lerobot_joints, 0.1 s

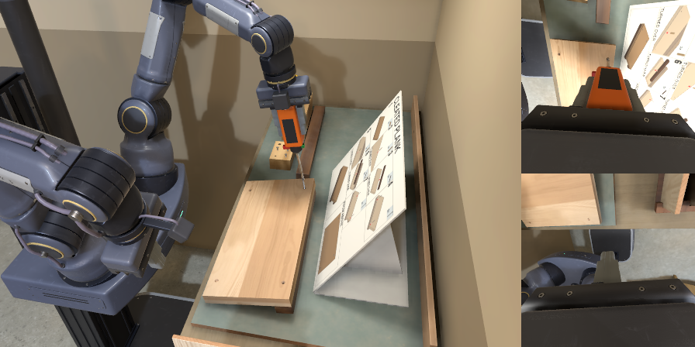R joints -3 -8 -14 105 -4 83 -11, 318 -292 260, 0 31 -95, 0 -95 -31, 0. L joints 1 17 26 96 -32 71 124, 458 154 237, 17 1 -99, 99 1 17, 42. Torso joints 523. Base. Camera 617 -713 798, -21 76 -61, 97 23 -6
{"right_j1.pos": -2.5, "right_j2.pos": -8.1, "right_j3.pos": -13.8, "right_j4.pos": 104.7, "right_j5.pos": -3.9, "right_j6.pos": 82.8, "right_j7.pos": -10.8, "right_grip.pos": 0, "left_j1.pos": 0.7, "left_j2.pos": 16.8, "left_j3.pos": 25.7, "left_j4.pos": 95.9, "left_j5.pos": -32.0, "left_j6.pos": 71.0, "left_j7.pos": 124.2, "left_grip.pos": 38, "t1.pos": 522.9, "forward.pos": 0.0, "left.pos": 0.0, "turn_left.pos": 0.0}

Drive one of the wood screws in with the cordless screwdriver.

{"right_j1.pos": -2.5, "right_j2.pos": -8.1, "right_j3.pos": -13.8, "right_j4.pos": 104.7, "right_j5.pos": -3.9, "right_j6.pos": 82.8, "right_j7.pos": -10.8, "right_grip.pos": 1, "left_j1.pos": 0.7, "left_j2.pos": 16.7, "left_j3.pos": 25.8, "left_j4.pos": 95.8, "left_j5.pos": -31.9, "left_j6.pos": 71.1, "left_j7.pos": 124.2, "left_grip.pos": 29, "t1.pos": 523.1, "forward.pos": 0.0, "left.pos": -0.1, "turn_left.pos": 0.0}
